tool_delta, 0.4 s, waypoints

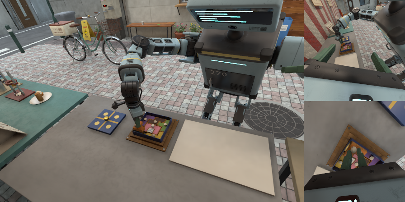R -138 572 573, -2 100 -2, -38 1 93, 18. L 440 304 508, -86 23 47, 52 43 74, 110. Camera 651, -7 61 79, 99 11 0

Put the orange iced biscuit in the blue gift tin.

R546572490503530482538 L500500500
